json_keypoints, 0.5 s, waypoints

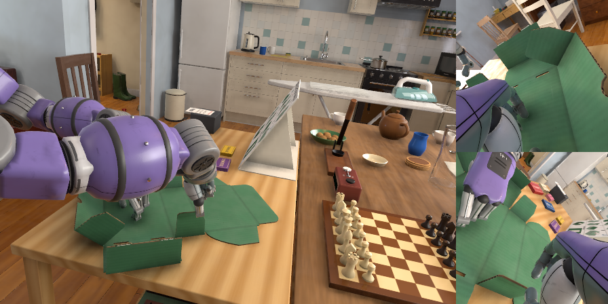R 649 -112 850, 23 0 -97, 21 98 5, 7, tips 17 31 107, 18 62 108, 7 44 74, -10 40 66. L 506 2 779, 2 0 -100, -36 93 0, 29, tips 16 -17 107, 16 -77 107, 6 -44 74, -10 -40 66. Base. Camera 472 -700 1230, 33 87 -36, 94 -32 11
{"right": {"points": [620.7, -112.2, 967.2, 645.9, -125.2, 849.8, 651.6, -99.1, 851.2], "thumb": [17.2, 31.4, 106.6], "index": [18.0, 62.3, 108.2], "middle": [6.7, 43.9, 74.2], "ring": [-9.8, 40.3, 65.6]}, "left": {"points": [504.0, 1.9, 899.1, 497.4, 25.0, 779.0, 514.8, -20.7, 779.2], "thumb": [15.8, -16.6, 106.7], "index": [16.0, -77.3, 107.3], "middle": [6.3, -43.6, 74.5], "ring": [-10.0, -40.5, 66.3]}, "base": [0.0, 0.0, 0.000]}

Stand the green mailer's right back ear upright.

{"right": {"points": [624.5, -112.2, 935.1, 650.0, -122.8, 817.9, 654.7, -101.4, 819.0], "thumb": [17.3, 34.0, 105.6], "index": [18.0, 58.7, 107.3], "middle": [6.7, 43.8, 73.6], "ring": [-9.8, 40.4, 65.1]}, "left": {"points": [503.5, 2.3, 887.4, 495.5, 26.2, 767.4, 513.9, -20.9, 767.5], "thumb": [15.8, -14.9, 106.7], "index": [16.0, -79.5, 108.3], "middle": [6.4, -43.7, 73.9]}, "base": [0.0, 0.2, 0.000]}
